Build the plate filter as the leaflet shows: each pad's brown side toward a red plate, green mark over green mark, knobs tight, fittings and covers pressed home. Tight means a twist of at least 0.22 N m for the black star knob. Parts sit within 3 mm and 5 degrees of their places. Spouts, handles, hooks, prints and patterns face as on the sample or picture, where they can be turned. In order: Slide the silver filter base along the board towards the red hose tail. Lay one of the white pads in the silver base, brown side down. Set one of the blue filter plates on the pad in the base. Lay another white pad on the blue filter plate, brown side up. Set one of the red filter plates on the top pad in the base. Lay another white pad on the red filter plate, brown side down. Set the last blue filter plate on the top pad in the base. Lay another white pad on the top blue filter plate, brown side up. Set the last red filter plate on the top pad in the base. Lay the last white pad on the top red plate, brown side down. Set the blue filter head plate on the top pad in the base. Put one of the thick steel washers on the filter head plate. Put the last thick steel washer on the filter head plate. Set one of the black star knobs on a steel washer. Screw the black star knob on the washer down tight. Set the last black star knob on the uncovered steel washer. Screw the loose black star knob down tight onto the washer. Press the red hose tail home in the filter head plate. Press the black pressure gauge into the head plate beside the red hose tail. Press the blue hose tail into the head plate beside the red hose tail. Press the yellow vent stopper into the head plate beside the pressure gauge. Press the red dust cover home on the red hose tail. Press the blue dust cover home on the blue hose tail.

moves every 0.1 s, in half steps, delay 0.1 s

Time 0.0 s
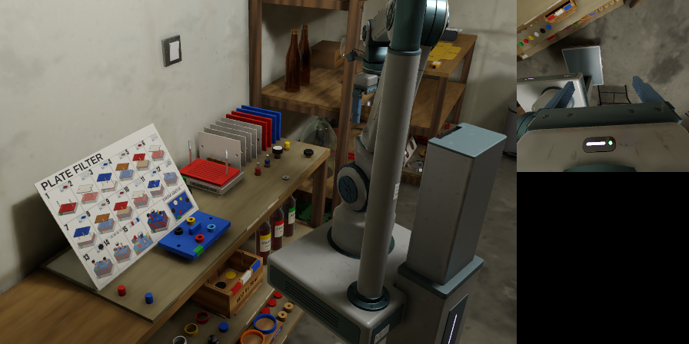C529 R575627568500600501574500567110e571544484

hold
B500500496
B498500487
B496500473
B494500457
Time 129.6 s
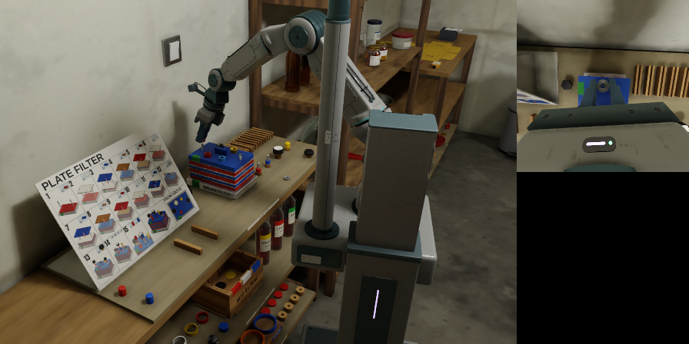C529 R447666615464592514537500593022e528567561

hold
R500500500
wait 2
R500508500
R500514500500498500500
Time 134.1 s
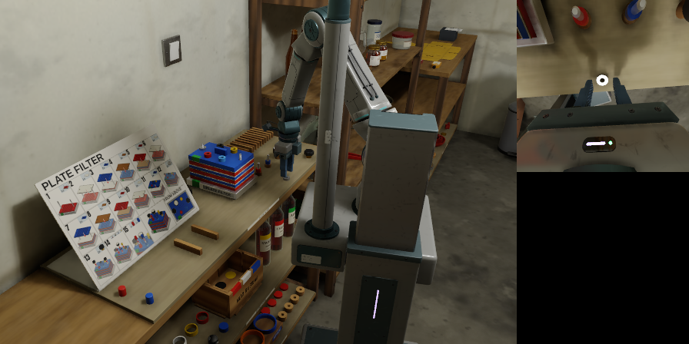C529 R520699615499600501549500587037e540565573

hold
R501510498
R501520498
R499526498
R498522499e485516508
R498514499
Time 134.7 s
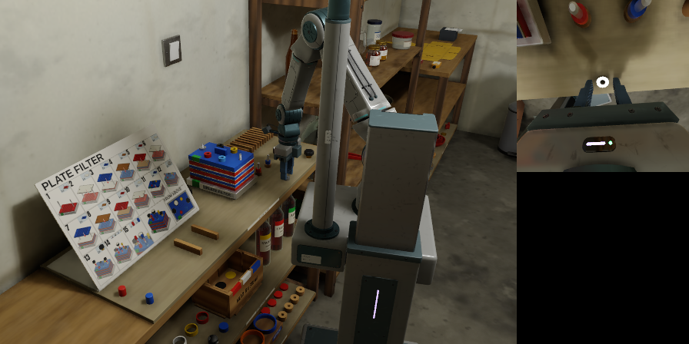C529 R520702615499600501549500587037e539568576

hold
hold
R502500499500500500463
hold
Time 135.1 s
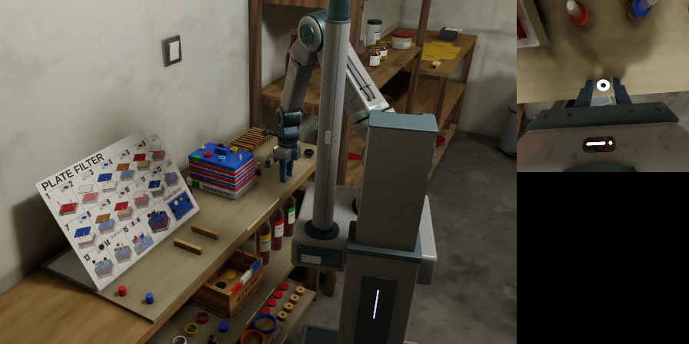C529 R520704615499600501549500587036e538569576

hold
R500500500
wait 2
R500486500
R496468499
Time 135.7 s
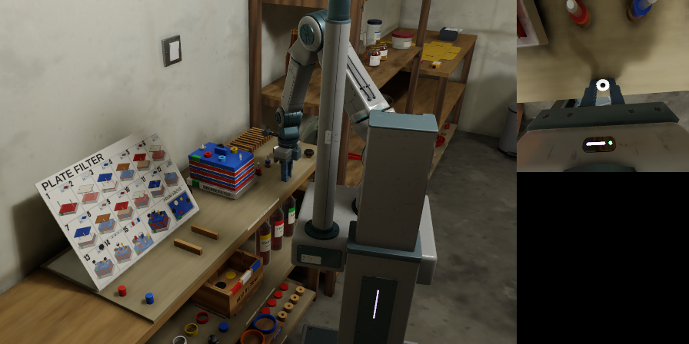C529 R520703615499600501549500587022e538568575

R487440494
R472420488
R457406482
R445406474
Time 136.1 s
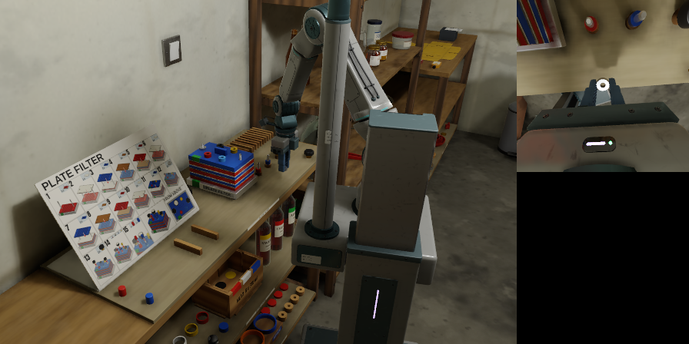C529 R515689613499600501549500587022e541561565

R434414469
R423424465
R413436461
R408446459
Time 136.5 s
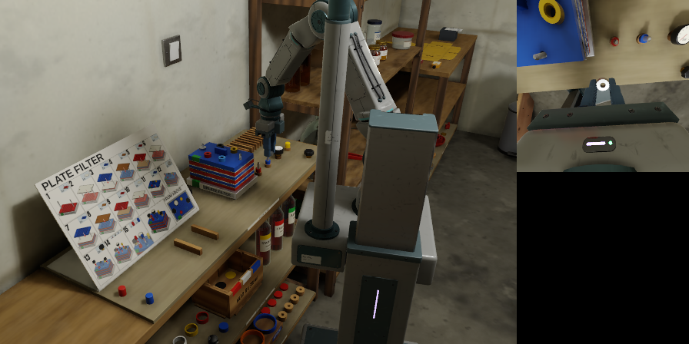C529 R500673606499600501550500587022e542556554

R408458457
R414470459
R432486468
R456498479
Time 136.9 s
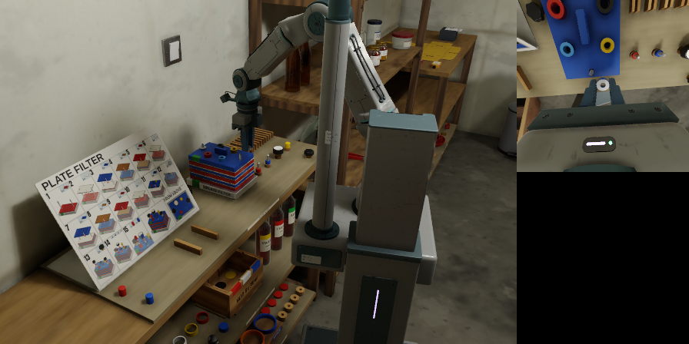C529 R484666597499600501549500587022e537557550

R479502492
R493502496
hold
hold
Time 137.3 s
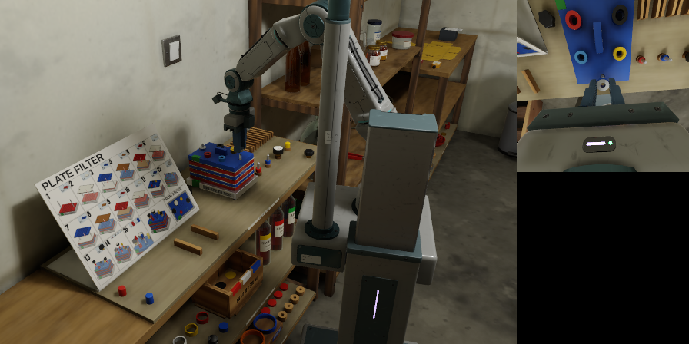C529 R481667596499600500549500587022e536557550

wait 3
R502506501498498499500
R502514501
R501520502
R500520500
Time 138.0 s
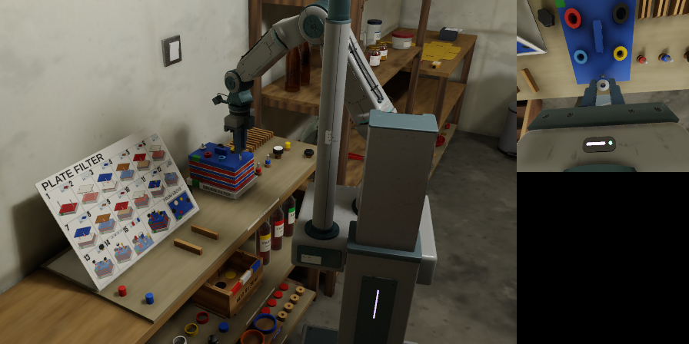C529 R481668596499600499549501587022e535558551

R500522500e487508501
R500522500e485508500
R500520500
R500516500
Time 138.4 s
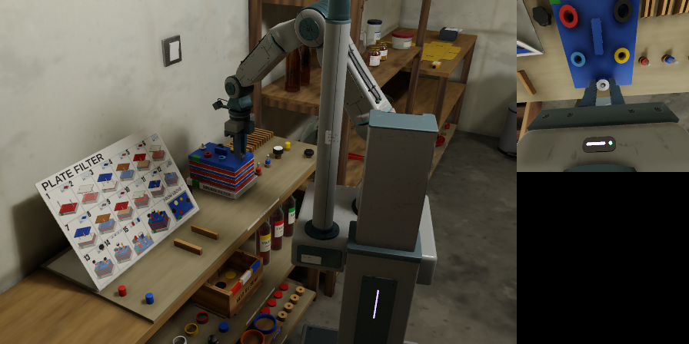C529 R481673596499600499549501587022e532560551

hold
R500504500500500500515
hold
hold
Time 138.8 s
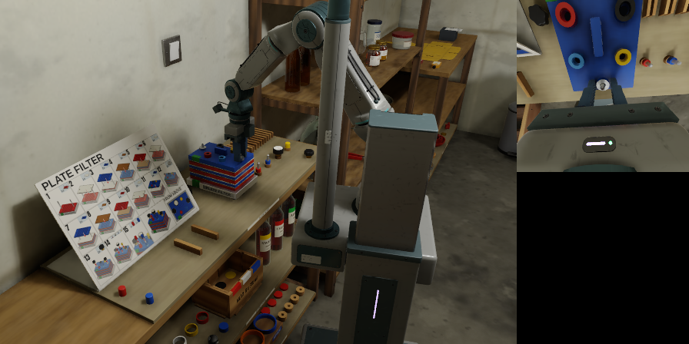C529 R481675596499600500549501587037e532560552

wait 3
R500484500
R500468500
R496456499502504501500
R492458500502510499500
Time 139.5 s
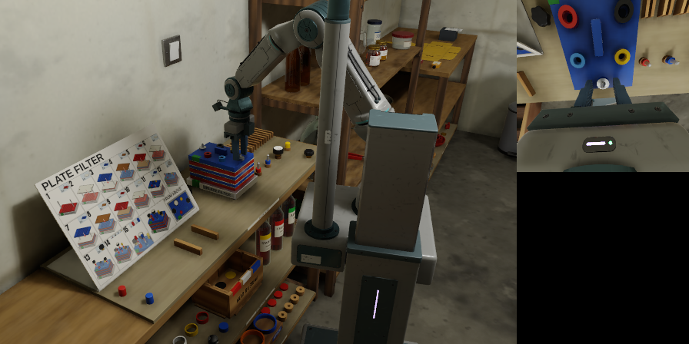C529 R481671596499600500549501587037e534559550

R482470497505522495500
R472482496506532493500
R465492490506538493500
R464496488506540493540
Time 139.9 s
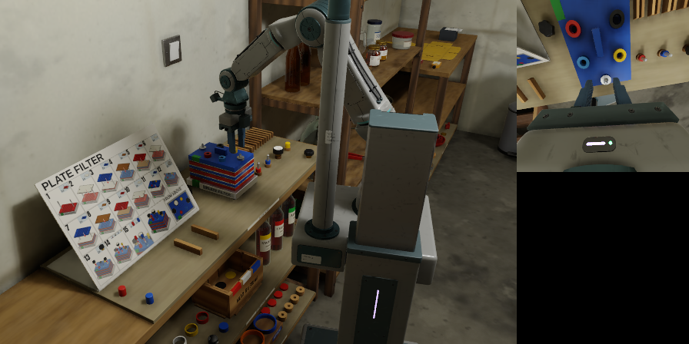C529 R477665596502600503562496578037e531559547

R465500484505540497540
R464504479502542499540
R465506477499542502528
R465508477499542502500
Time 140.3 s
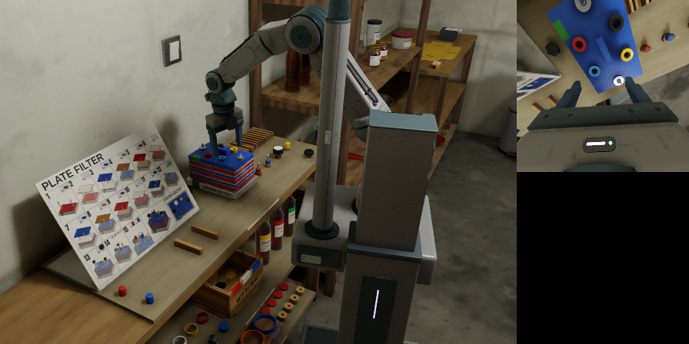C529 R470665592506600504582493557097e525563543

R463508475499542502500
R463508475499542502500
R463508475499540504500e475518478
R463508475501540504500e475518478
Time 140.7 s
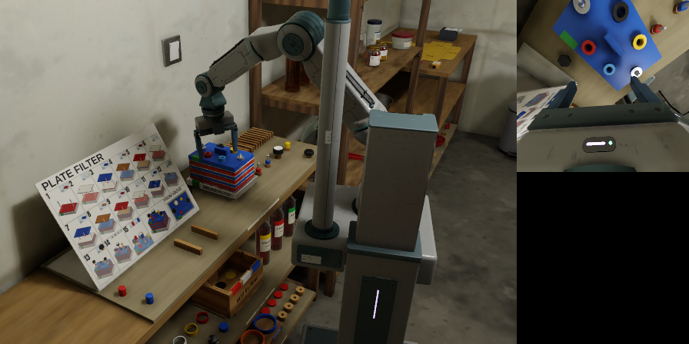C529 R462667587505600502595495531102e520566540

R463508475501542502500e476518481
R463508477499542502500e477518485
R464518479499542504500
R464530481501540504500
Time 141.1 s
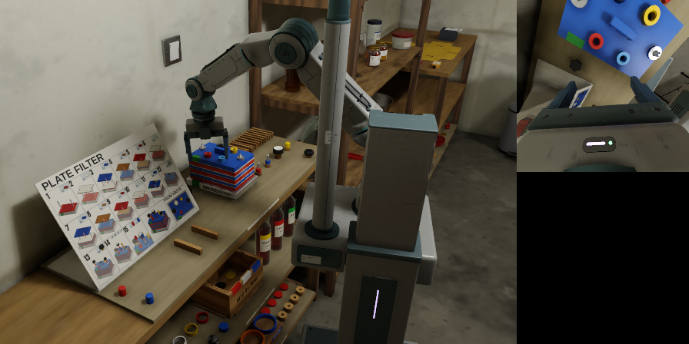C529 R455669582504600500600496503102e515570537

R462556487501540504500
R460576493501538504500
R466592501501532504500
R472588504503526505500
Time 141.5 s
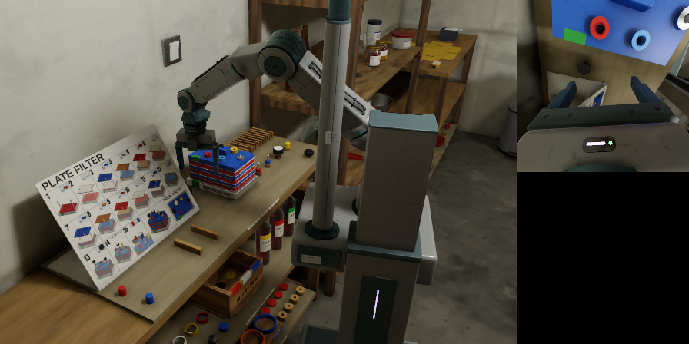C529 R447681580501600500597499476102e507579536

R481568507503518503500
R488544505501510502500
R495520503
hold
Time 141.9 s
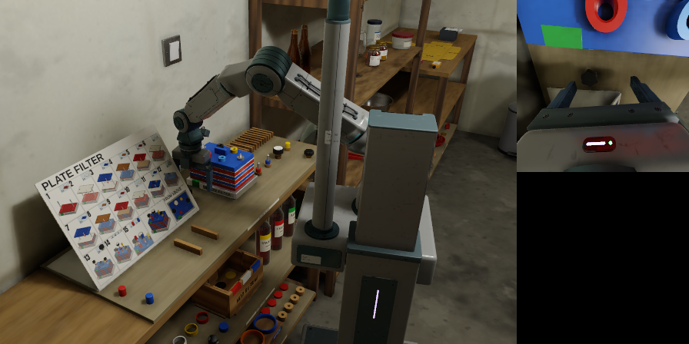C529 R443693581499600501594501465102e502586537

hold
R501500498500500500500
hold
hold
R500498500
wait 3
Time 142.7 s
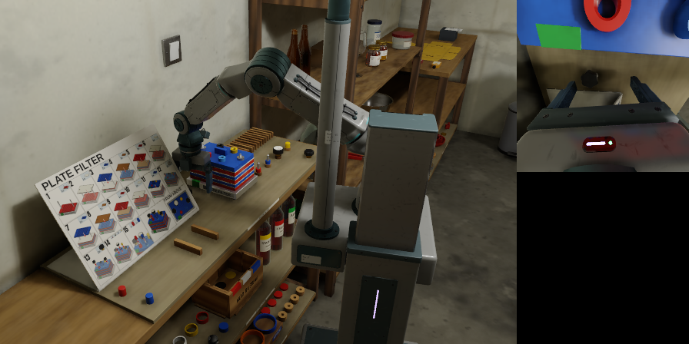C529 R443693581499600501594501465102e502586537

R500508500
R499516502
R499526502
R499530502
R500528500
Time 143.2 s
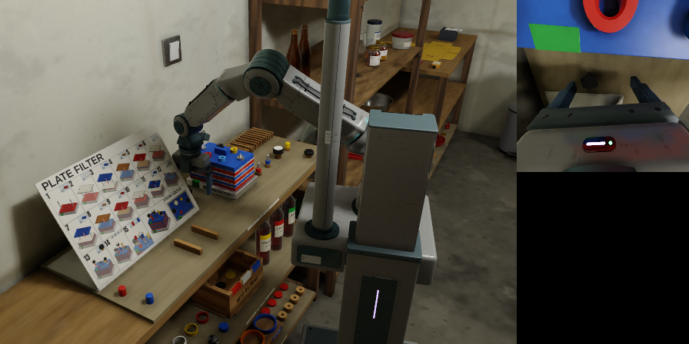C529 R443697581499600501594501465102e501588538

R499522502
R499512502
hold
hold
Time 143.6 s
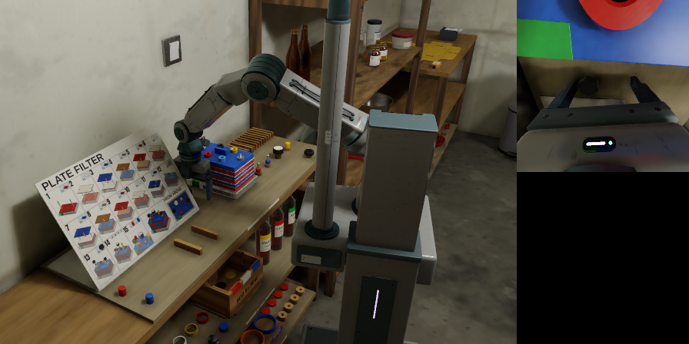C529 R443701581499600501594501465102e500590539

R502500501500498500460
R502500501500498500460
R502498501500500500460
R500498500500502500460
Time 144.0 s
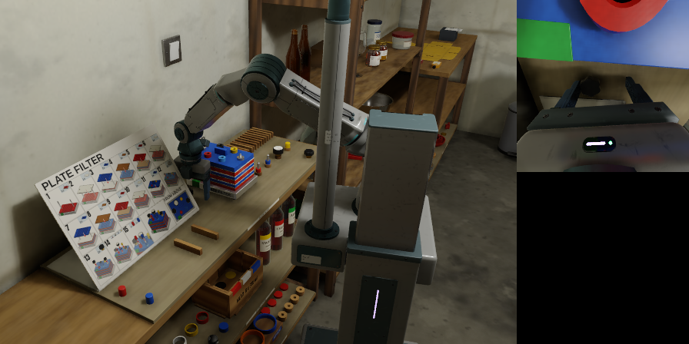C529 R443701581499600501594501466062e500590539

R500498500500500500460
R500500500500500500463
hold
hold
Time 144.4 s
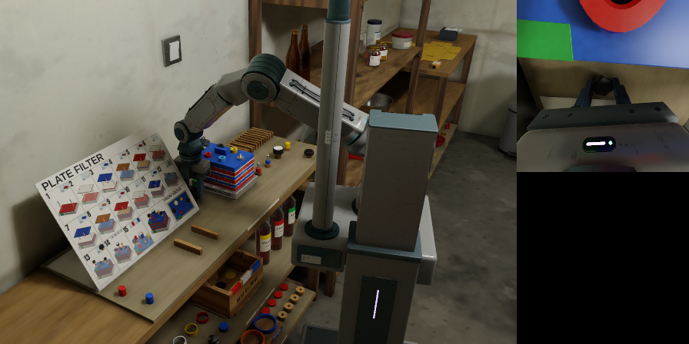C529 R443701581499600501594501465036e500590539

R500486500
R499466502500498500500e509484492
R495436505498490501500e516472496
R489414509496482501500
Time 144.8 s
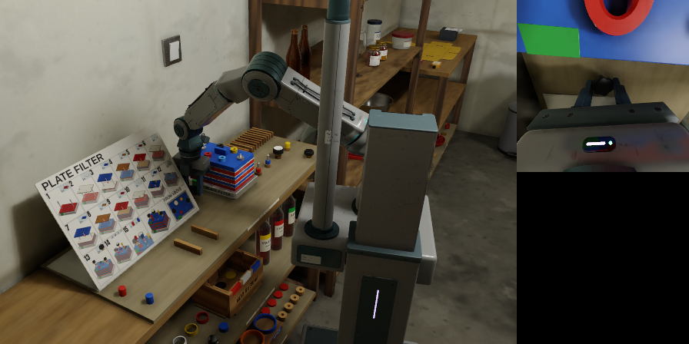C529 R443695582499600500595501468036e501587538

R487396517494474500500
R490390526494468500500
R499402539498464499500
R509422550502460499500
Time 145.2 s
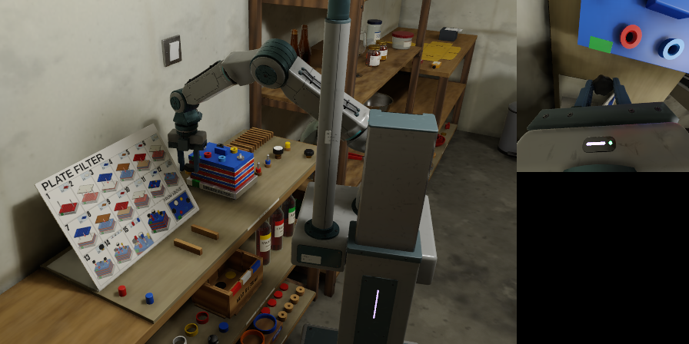C529 R441674587499600497599501488036e507580542

R515444558507460498500
R517452563507458498500
R521460564507458498500
R520466568506460500500
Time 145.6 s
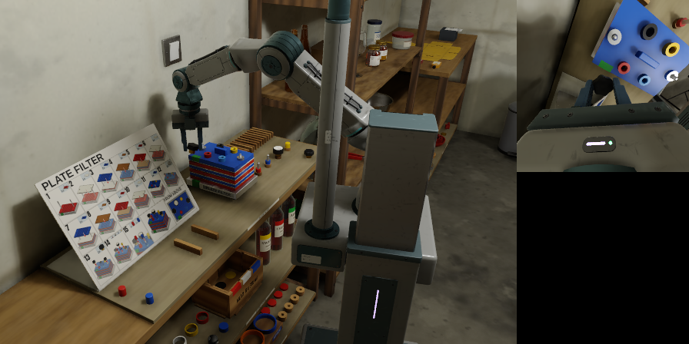C529 R444664599500600502599499517036e511577548

R521484571504464501500
R519500572498470501500
R515512558496480501500e499522541
R507514540495490503500
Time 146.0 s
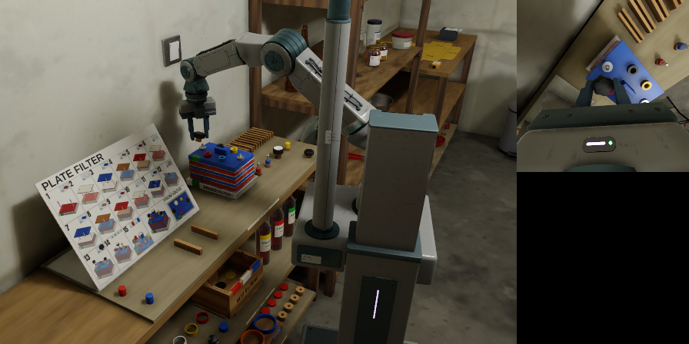C529 R448663613499600502593500537036e512579557

R504510516498496501500
hold
R501500498
hold
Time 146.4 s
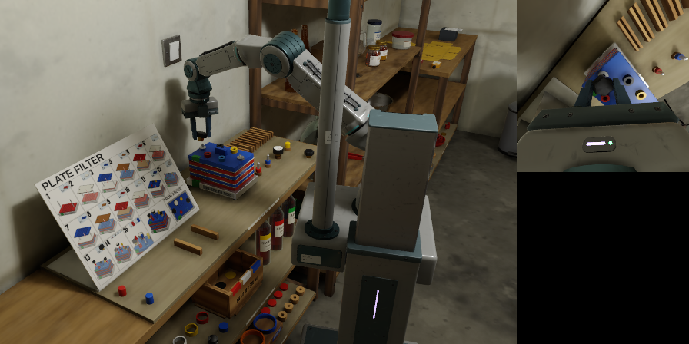C529 R448664615499600500592501538036e512581559

hold
R502500501
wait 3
R500500500503498497500
R502500501506494493500
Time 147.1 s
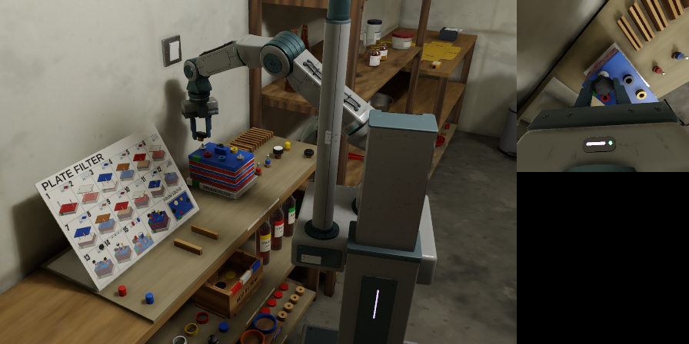C529 R448664615499600501592501538036e512581559

R502500501510488486500
R504500501516482482500
R502502501519480478500
R504500501518480480500
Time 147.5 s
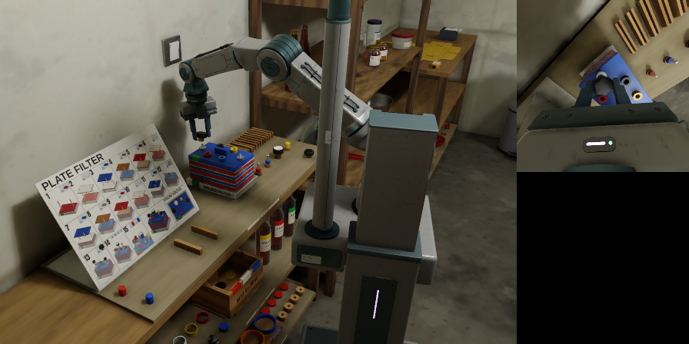C529 R449664615508599509588489546036e509583555

R504500501515484484500
R503500503511490491500
R500500500505496495500
hold
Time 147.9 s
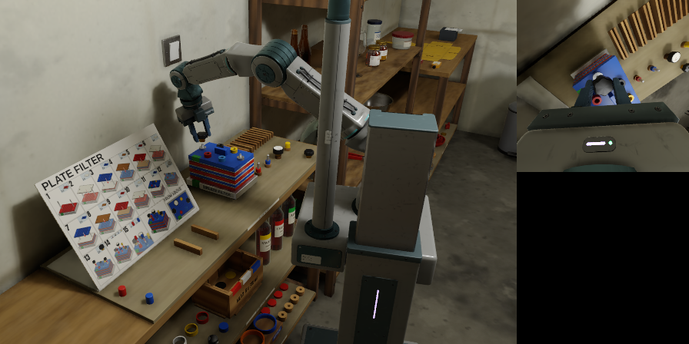C529 R449664615516597520582476553036e506584552

hold
hold
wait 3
R502506499502500501500
R502512499
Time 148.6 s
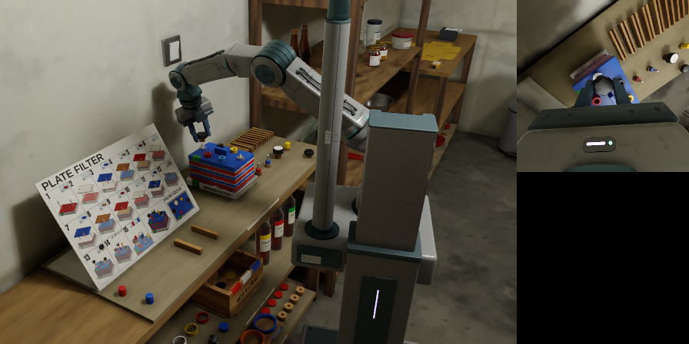C529 R449665615516597520582475552036e506585552

R501516498
R500516500
R500516500
R502512501
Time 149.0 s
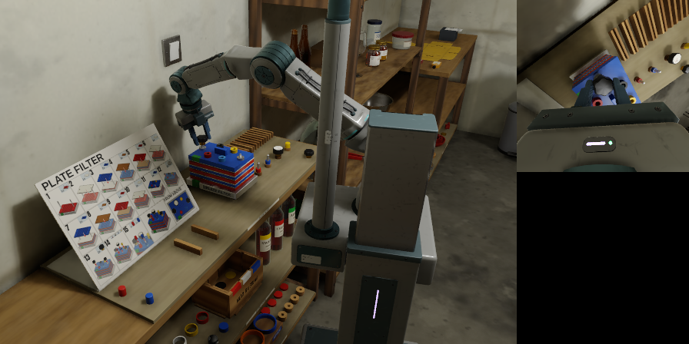C529 R449668615516597521582475552036e506585551

R502508501
hold
hold
R502500499501500498514
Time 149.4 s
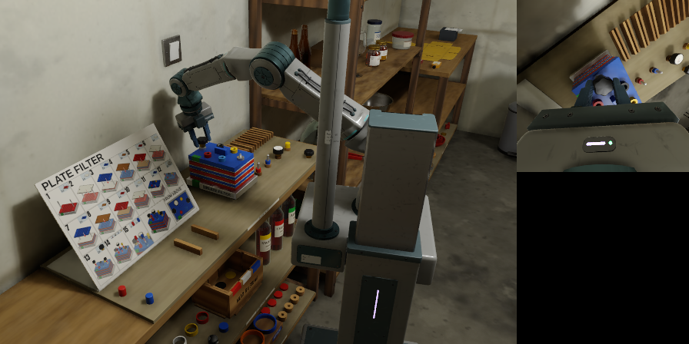C529 R449669615516597521582475552036e505586552

hold
hold
hold
hold
R500500500497498503500
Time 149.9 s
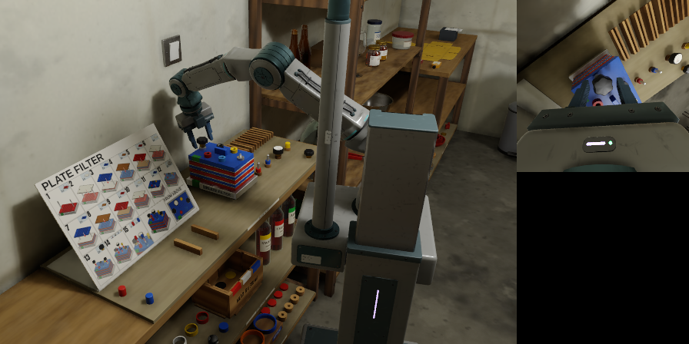C529 R449669615517596521581474552050e505586551

R500500500494498507500
R500498500486498513500
R498498499481498517500
R498498501478498519500
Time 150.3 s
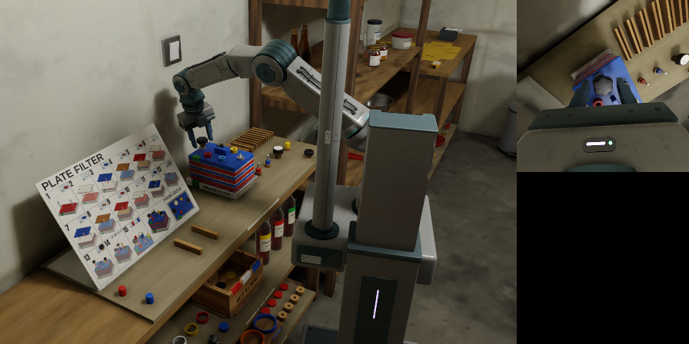C529 R449669615509599513582485555050e508583555

R498500499478498519500
R497500497481498515500
R499498498487498511500
hold
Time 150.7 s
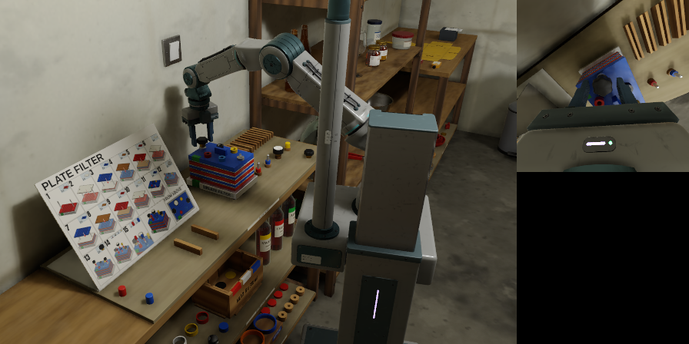C529 R449669615499600501582500557050e512582561

hold
hold
R500500500500500500460
R502500501500500500460
R502500501500500500460
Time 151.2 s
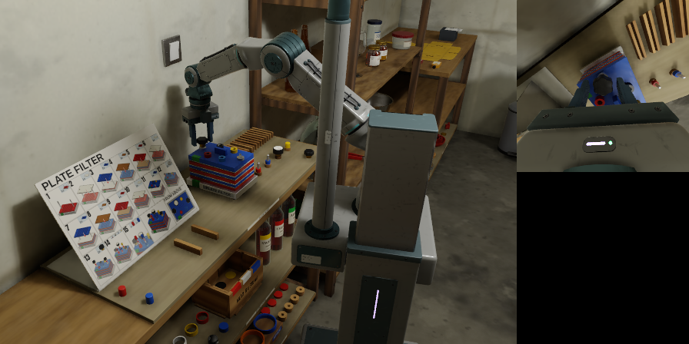C529 R449669615499600500582501558036e513582561

R502500501500500500490
R502500501500500500490
R502500501500500500490
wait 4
R500502500
R500504500500504500500
R500504500500524500500
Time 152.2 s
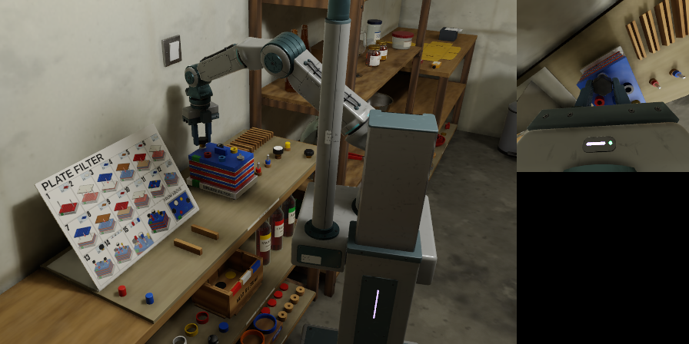C529 R449669615498600500582501557035e513582561

R502504501500548500500
R502504501500574500500
R502504501500592500500e481510478
R502504501498600499500
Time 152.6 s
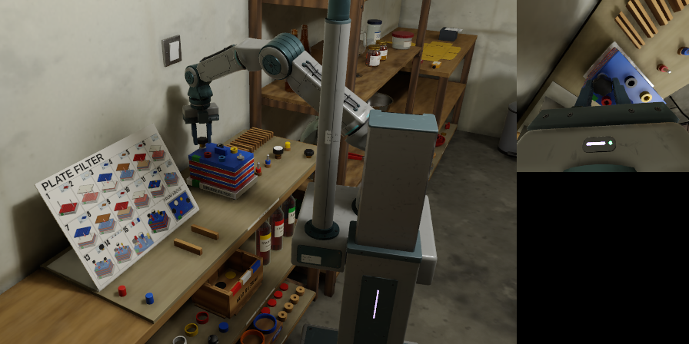C529 R449669615498600500599502516035e511582559

R502504501498602499500
R502504501500604500500
R501504502500604500500
R501504502500604500500
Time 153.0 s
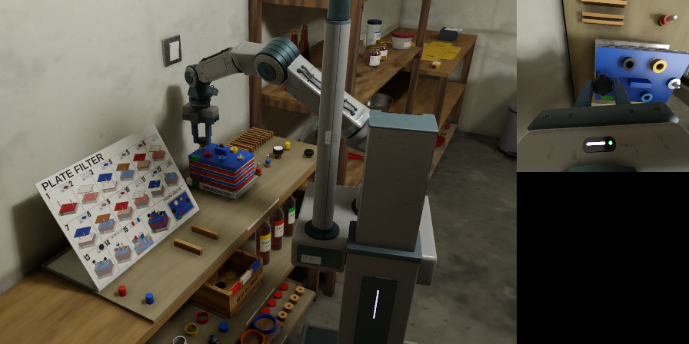C529 R448669615498600500586501449035e508584555

R501504502500604500500
R501502502500604500500
R501502502500602500500e481516478
R501502502500588500500
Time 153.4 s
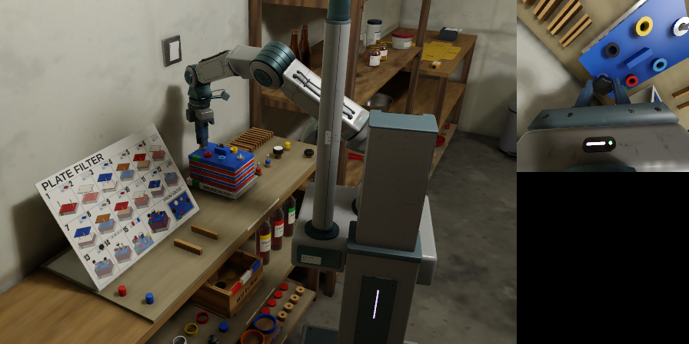C529 R448669615498600500541500409035e506586552

R501502502500570500500
R501502502500540500500
hold
R501502502500504500500
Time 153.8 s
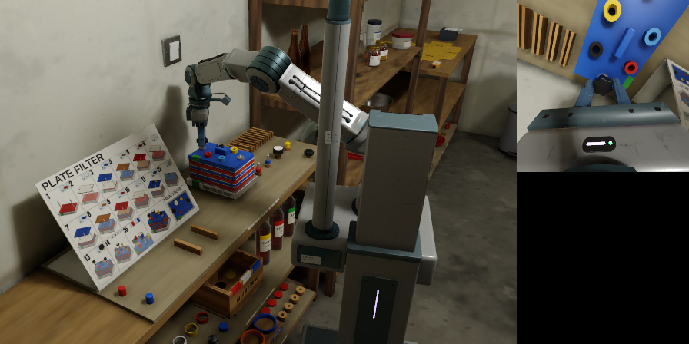C529 R448669615498600500502500400035e503588549

hold
hold
R501502502500474500511
R501502502500446500500
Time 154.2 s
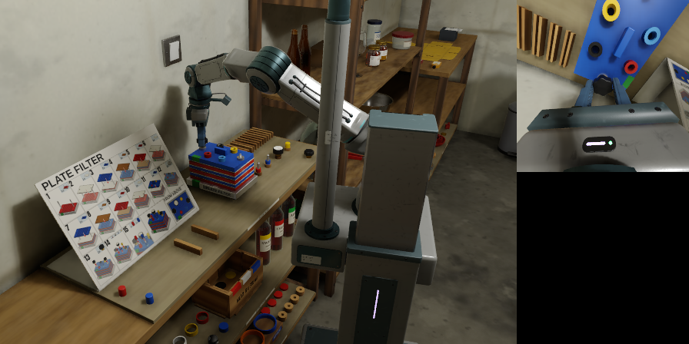C529 R449669615499600500507500400046e504588550

R502502501500414500500
R501500498500396500500
R499500498500386500500e512490516
R498498499500386500500
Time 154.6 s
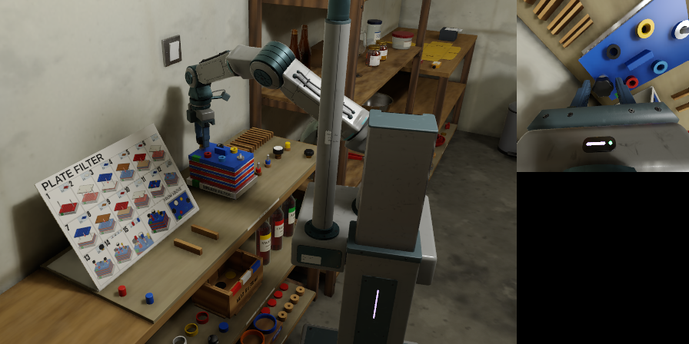C529 R449669615498600500566501425046e506585553

R499500498500384500500
R501500498500384500500
R502500501500384500500
R500500500502386501500
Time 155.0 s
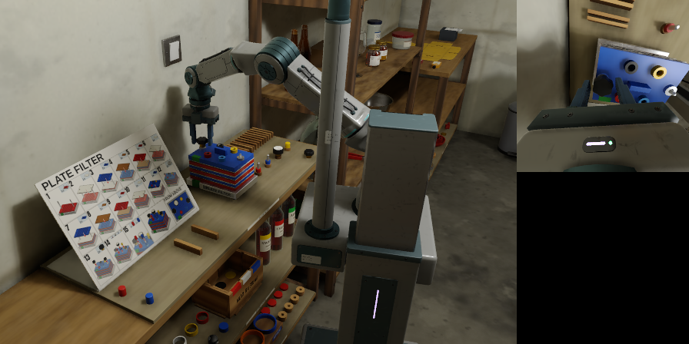C529 R449669615499600499600501495046e510583558

R500500500502386501500
R501500498500384500500
R502498501500384500500e513496520
R501500502500384500500
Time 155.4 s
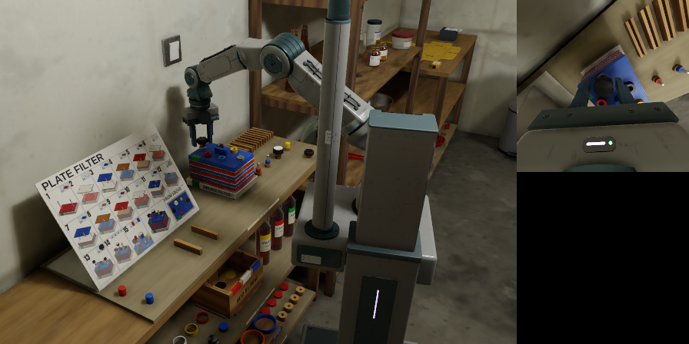C529 R448669615499600500573501568046e513582562

R502500501500386500500
R500500500500386500500
R502500501500384500500
R501500498502384501500
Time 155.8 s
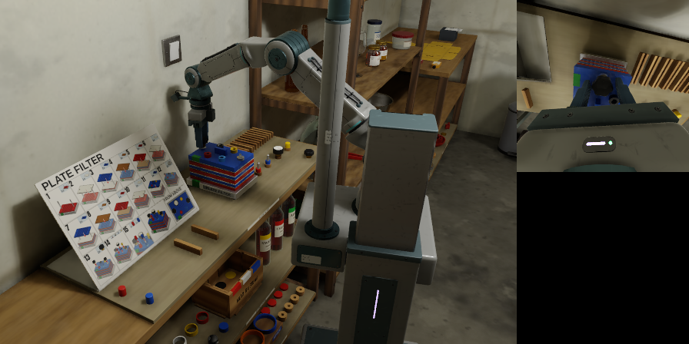C529 R449669615499600499503501600046e516581567

R500500500502384501500
R501500498500384500500e513500520
R500500500500384500500
R501500498500386500500
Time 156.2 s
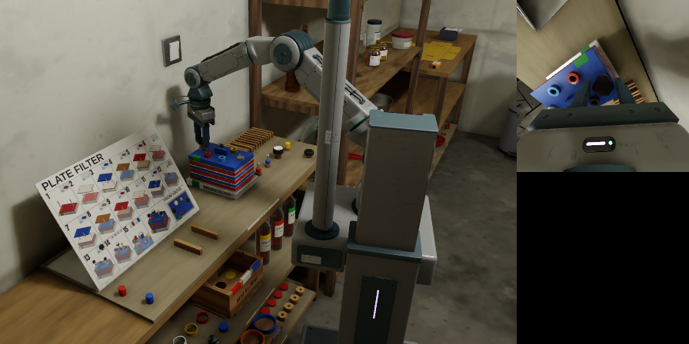C529 R449669615499600500431499572046e519581571

R500500500499386502500
R500500500499384502500
R500500500500384500500
R501500498502388501500e512504518
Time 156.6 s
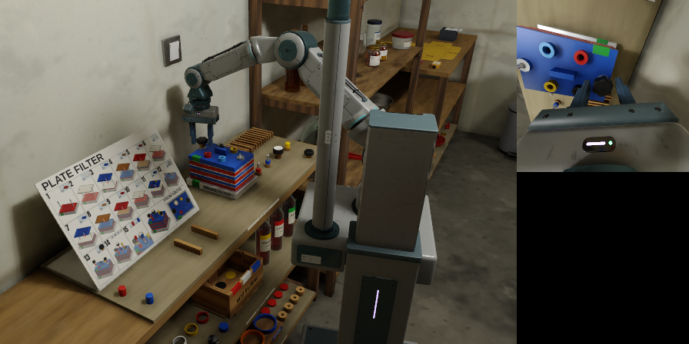C529 R449669615499600500400499501046e523582577

R501500498502404501500
R500498500499424502460
R502498501500456500460
R500500500500488500464
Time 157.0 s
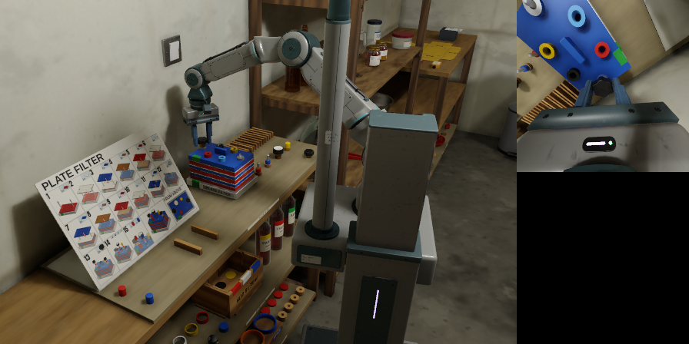C529 R449669615499600500413499450036e524583580

R498500499500526500500
R498500499500556500500
R498500499500584500500
R500500500500604500500
